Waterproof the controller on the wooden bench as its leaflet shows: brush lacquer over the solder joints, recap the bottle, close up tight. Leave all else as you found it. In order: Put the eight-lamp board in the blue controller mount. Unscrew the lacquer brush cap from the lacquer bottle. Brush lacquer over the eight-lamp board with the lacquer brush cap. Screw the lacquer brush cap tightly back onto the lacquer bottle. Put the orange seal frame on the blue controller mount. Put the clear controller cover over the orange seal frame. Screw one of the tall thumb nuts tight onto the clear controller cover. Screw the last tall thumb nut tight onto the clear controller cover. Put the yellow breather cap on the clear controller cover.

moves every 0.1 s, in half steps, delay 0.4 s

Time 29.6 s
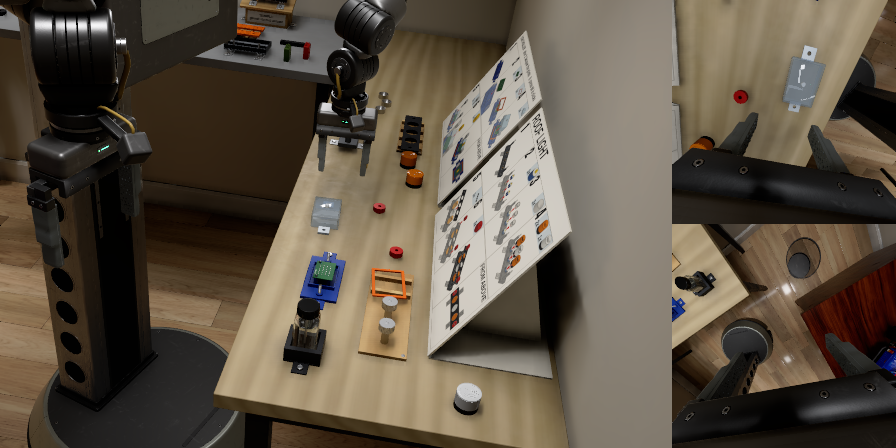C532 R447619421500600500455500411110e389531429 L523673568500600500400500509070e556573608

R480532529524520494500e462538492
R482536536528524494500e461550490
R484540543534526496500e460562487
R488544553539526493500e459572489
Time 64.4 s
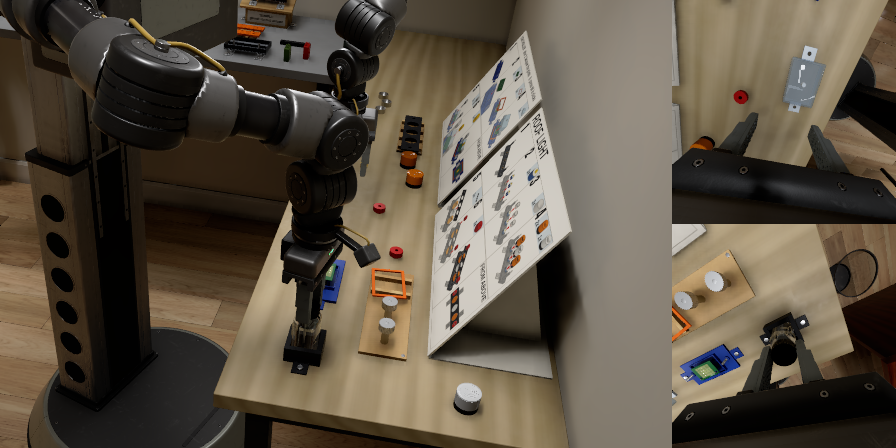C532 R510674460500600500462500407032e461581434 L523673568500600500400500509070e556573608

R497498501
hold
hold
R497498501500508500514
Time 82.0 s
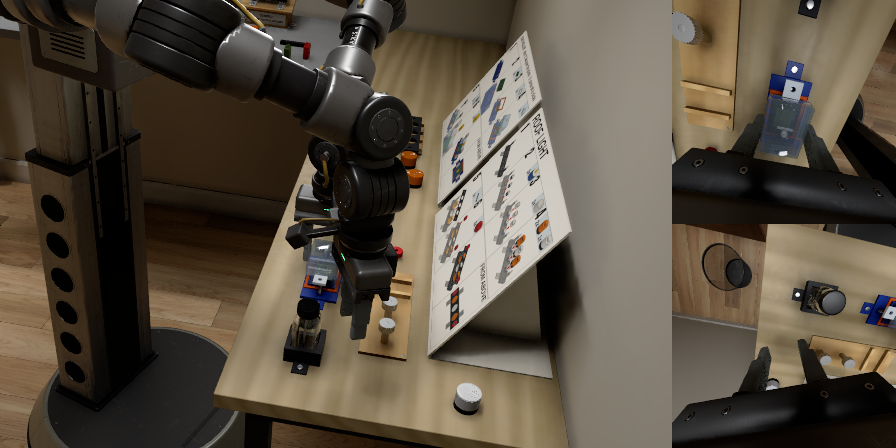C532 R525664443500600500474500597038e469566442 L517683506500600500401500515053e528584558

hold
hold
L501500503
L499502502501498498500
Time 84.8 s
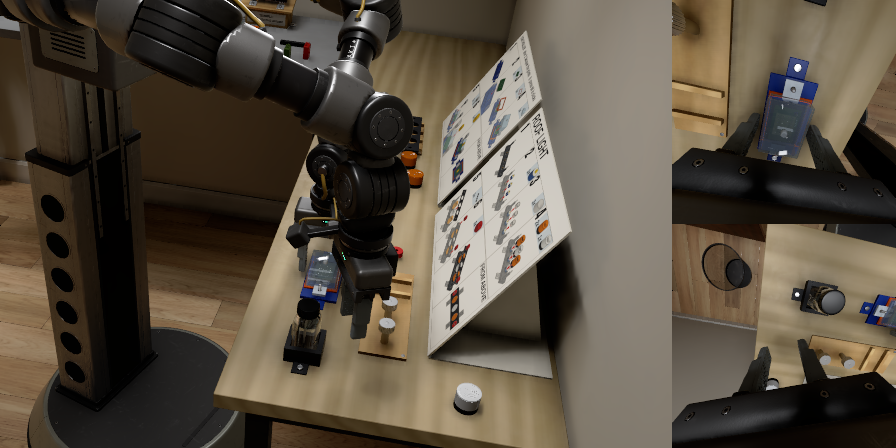C532 R525664444500600500474500597038e469566442 L517689506501600500401501514066e527588557

L500482500
L501462503500500500466
R507500515 L505448526
R517502534 L511446556
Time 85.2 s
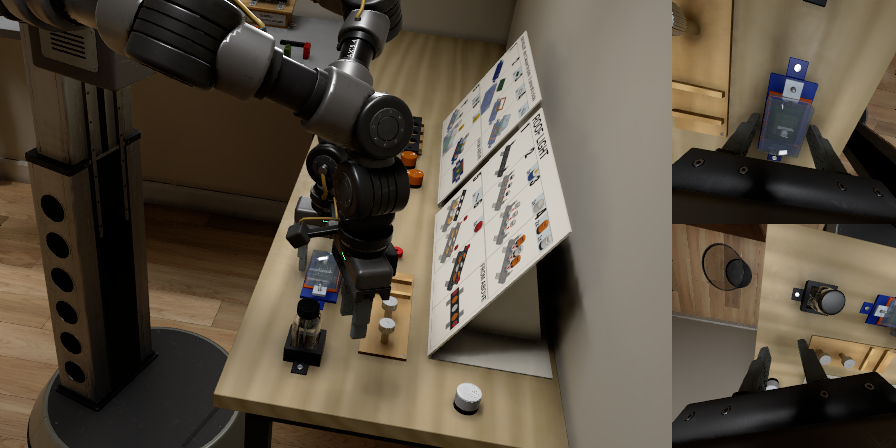C532 R525664444500600500474500597038e470566442 L517689506501600500401500514066e527588557

R531502559 L519460584
R544502577 L524476601
R549504589 L524492610
R549508591 L523498609
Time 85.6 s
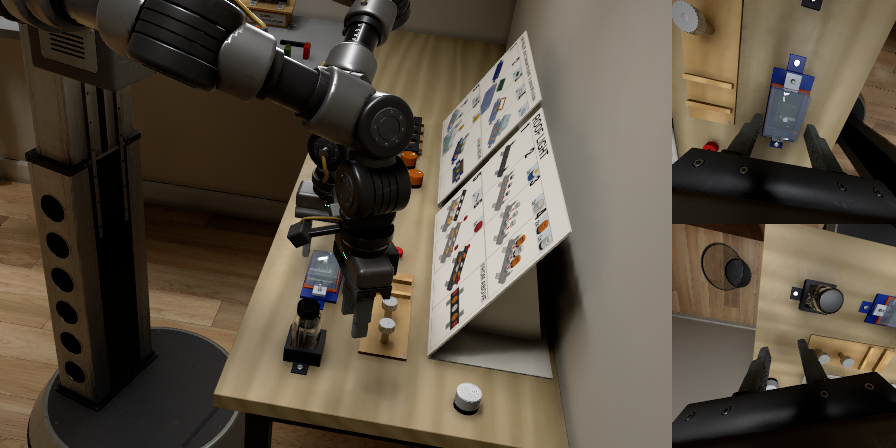C532 R525665445500600500474500597038e470566442 L517681509501600500401501514051e530583559

R548516589 L521500608
R546524586 L521500608
R539536573 L523500609
R531546554 L524500610e535488593
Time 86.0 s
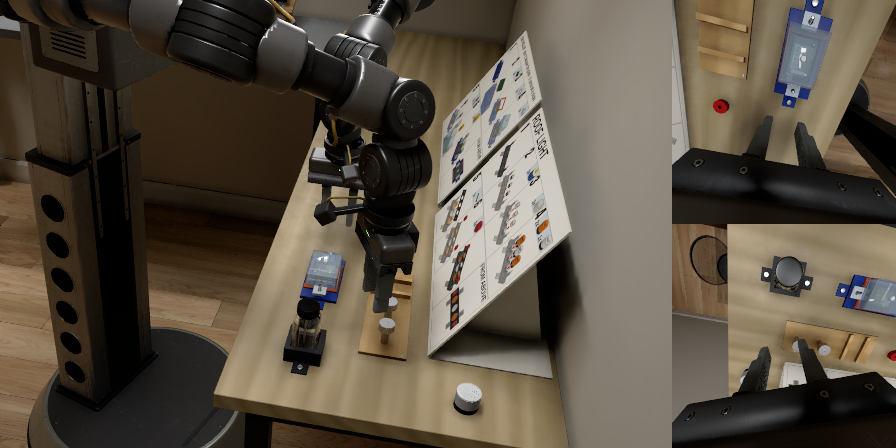C532 R534665461500600500474500597038e478568451 L522676530501600500401501514032e543578575

R518544531 L523500607
R506534513 L522500605
R499520502 L520500604
L521500607
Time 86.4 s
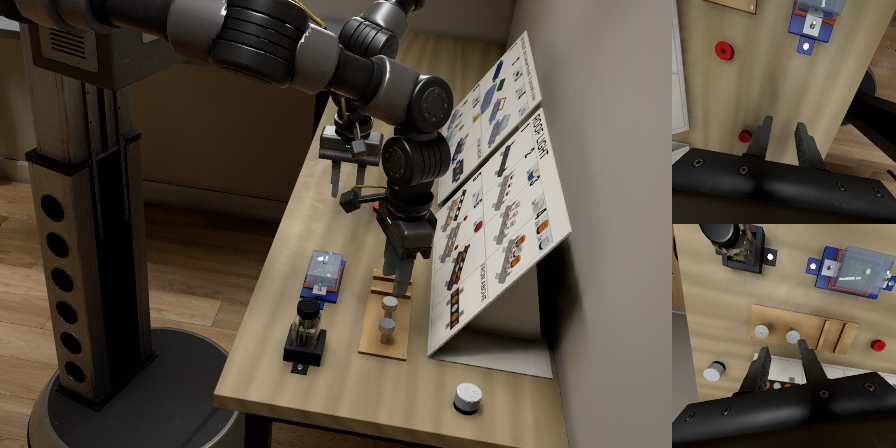C532 R542670476500600500474500597038e488574465 L525676550501600500401501514032e552577594

L521500608
R500500500 L523500609
L524504605e489496618
L523508607e481500623
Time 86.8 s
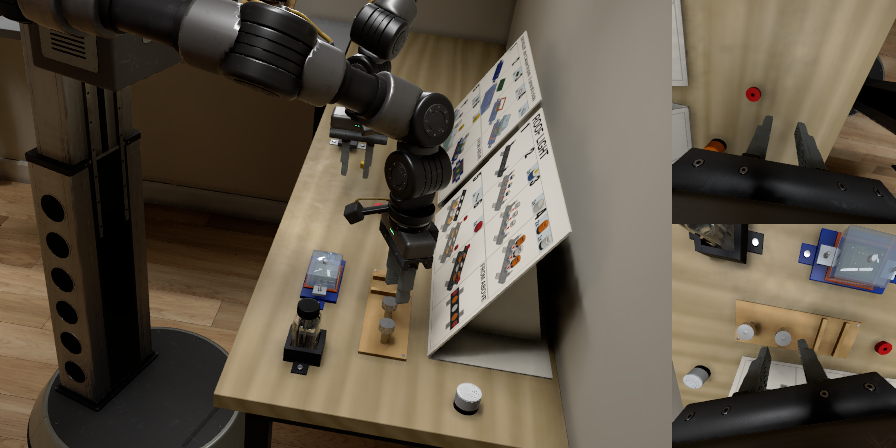C532 R544678480500600500474500597038e490580470 L530676572501600500401501514032e557576616

L519518595e475518617
L515528578e472534601
L512532554
L507530526
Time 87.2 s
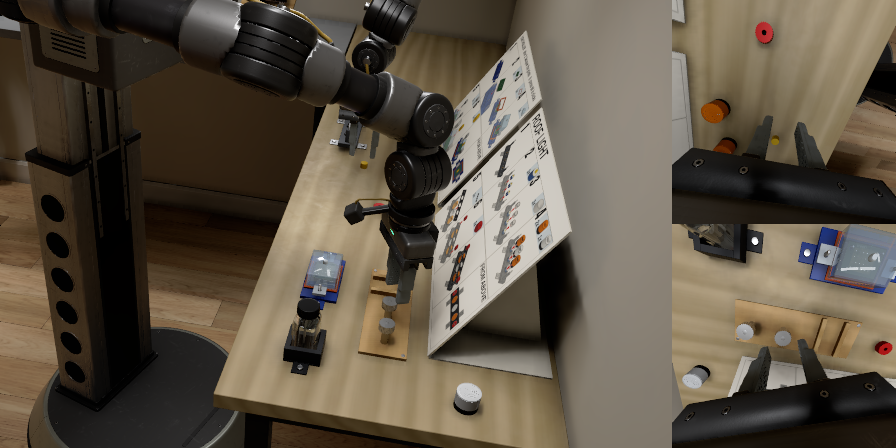C532 R545678481500600500474500597038e490580470 L535677597501600500401501514032e557575641

L502518507
hold
hold
L500500500
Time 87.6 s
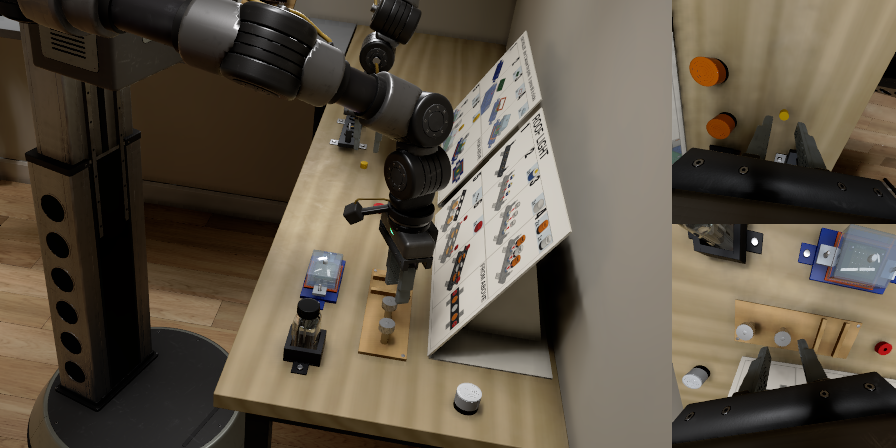C532 R545678481500600500474500597038e490580470 L538683612500600500401501514032e551580661

hold
hold
hold
hold
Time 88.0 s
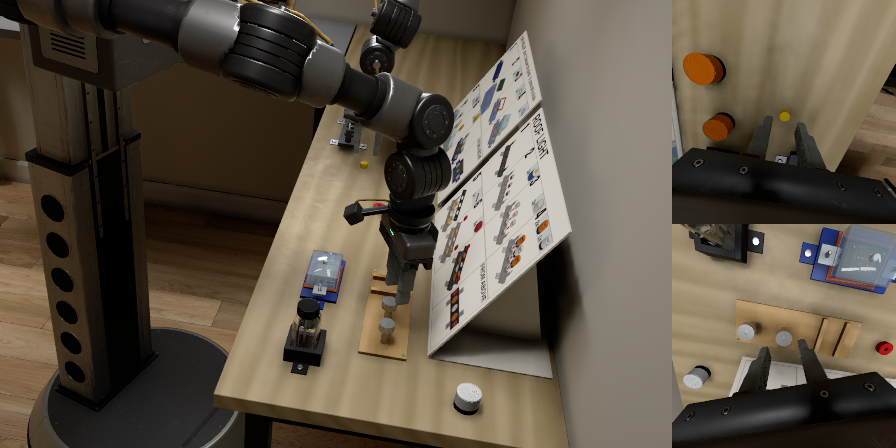C532 R545678480500600500474500597038e490580470 L538684612501600500401501514032e551582662

hold
hold
R492514499
R484530498
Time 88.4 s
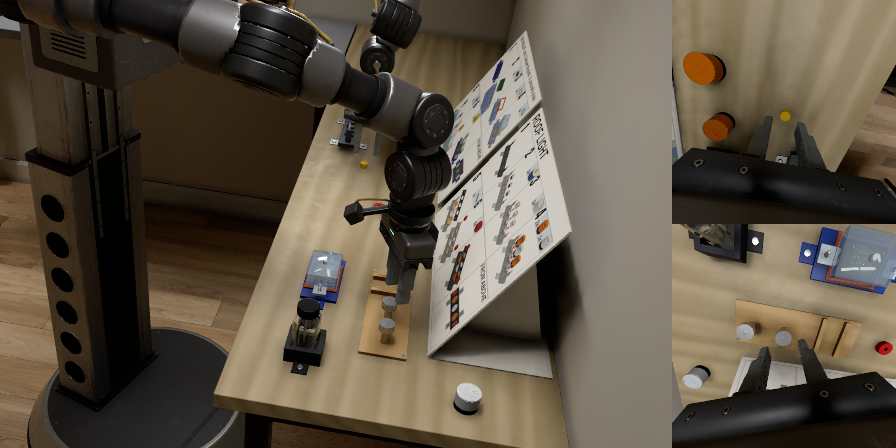C532 R545678480500600500474500597038e490580470 L538684612501600500401501514032e551582662

R484536496
R494528498
R498516499
R499506502
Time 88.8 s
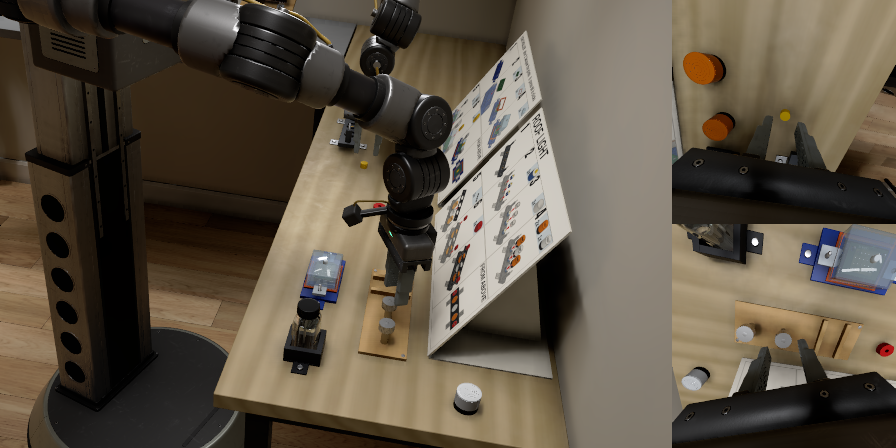C532 R544680480500600500474500597038e490580469 L538684612501600500401501514032e551582662

hold
hold
R500500500500500500483
hold
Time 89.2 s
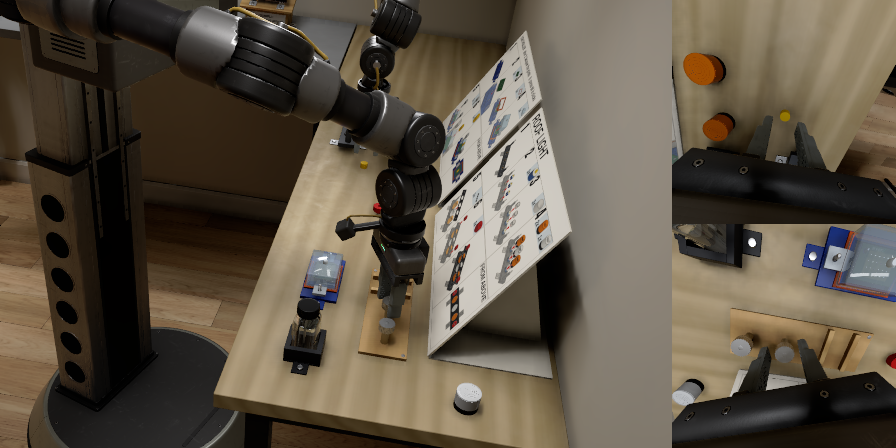C532 R542685480500600500474500597038e490584469 L538684612501600500401501514032e551582662

hold
hold
hold
hold
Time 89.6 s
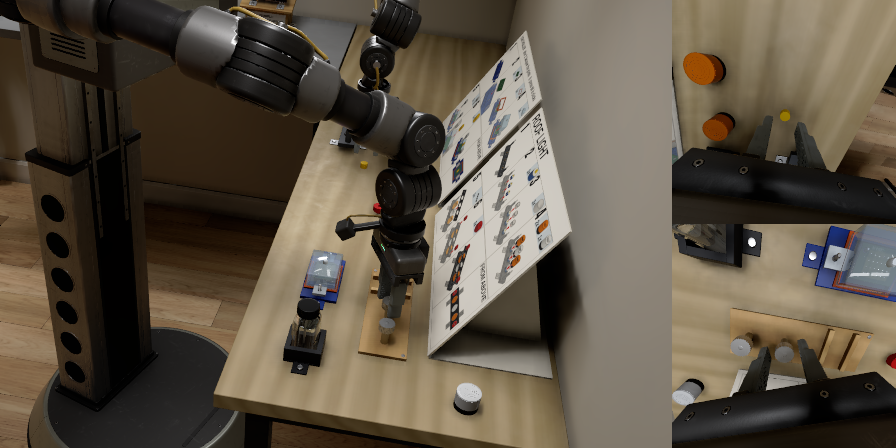C532 R542685480500600500474500597038e490584469 L538684612501600500401501514032e551582662

R500480500500496500500
R499462502500488500500
R490452515500462500500
R476458534500434500500
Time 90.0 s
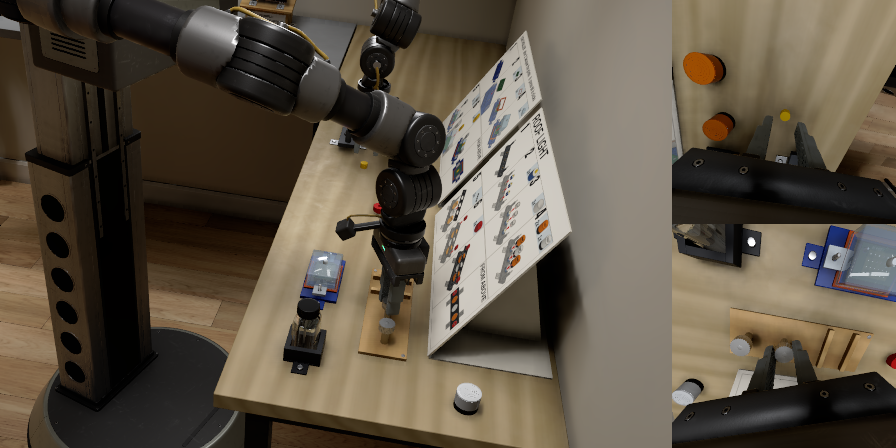C532 R542685480500600500474500597024e490584469 L538684612501600500401501514032e551582662

R466466549500414500500
R461478562500406500500
R458488565499406502500e506456517
R457494569499404502500e510460525
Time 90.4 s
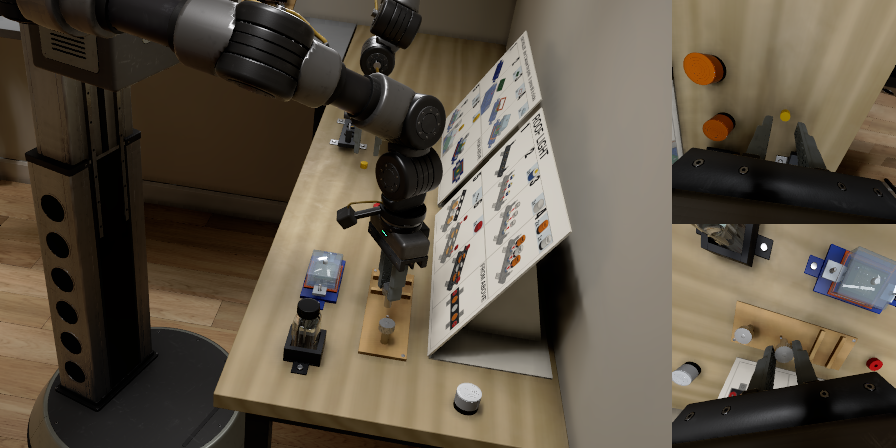C532 R541678482500600500456500590024e489579467 L538684612501600500401501514032e551582662

R457498569499404502500e509474523
R457500569502404501500e508492518
R457502567502406501500
R459502562500412500500
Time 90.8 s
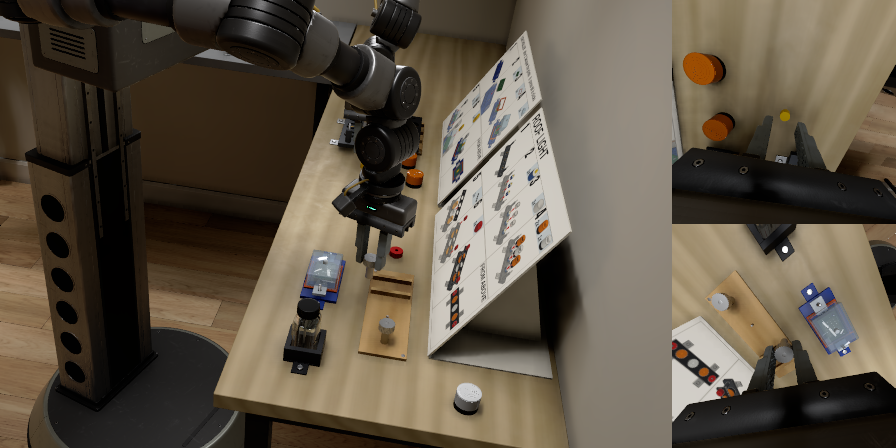C532 R533673495500600499410501544024e489569468 L538684612501600500401501514032e551582662

R465504553500424500500
R472502545499438502500
R482504532501456503500
R488506519502472501500
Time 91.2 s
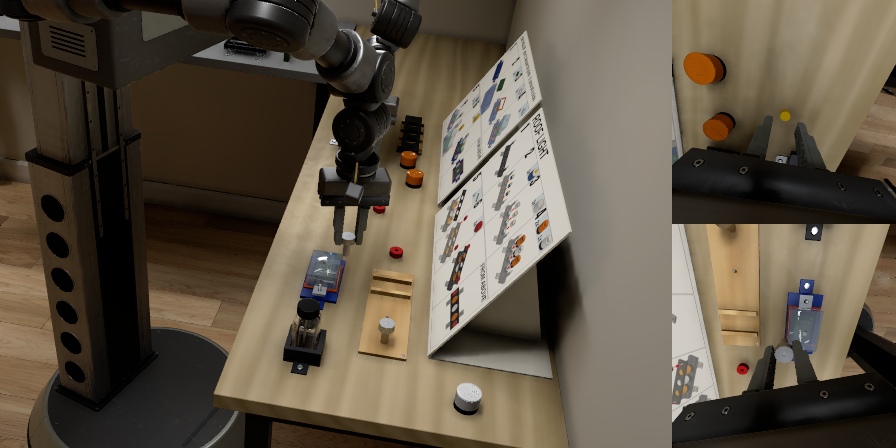C532 R524674509501600500403501477024e491565473 L538684612501600500401501514032e551582662

R493504506500486500500
hold
hold
hold
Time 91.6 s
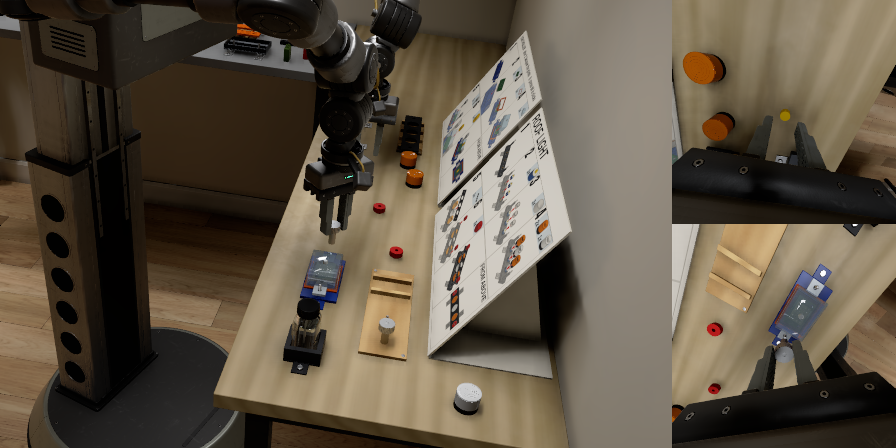C532 R519674517500600500420500440024e493563479 L538684612501600500401501514032e551582662

hold
R500500500
hold
hold
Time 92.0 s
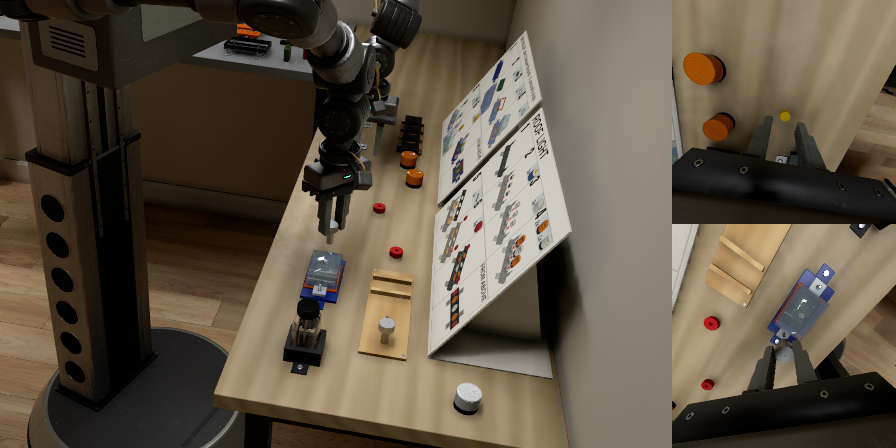C532 R518675517500600500422500437024e494563480 L538684612501600500401501514032e551582662

R500508500
R501518498
R501520498
R500516500
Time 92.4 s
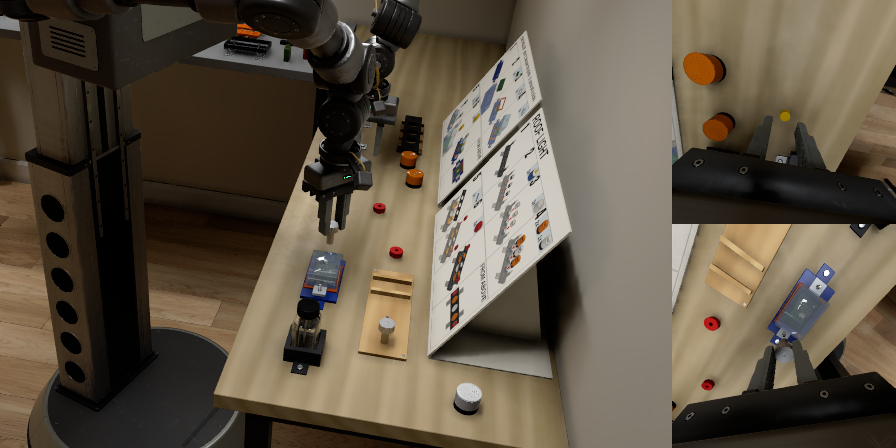C532 R518675517500600500422500437024e494563480 L538684612501600500401501514032e551582662

R500510500
hold
hold
hold
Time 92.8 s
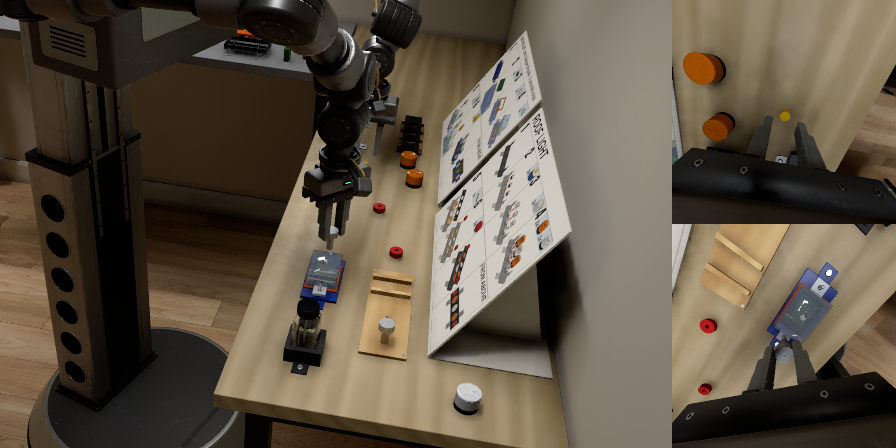C532 R519678517500600500422500437024e494565480 L538684612501600500401501514032e551582662

hold
R500500500
R498504499
R498508499
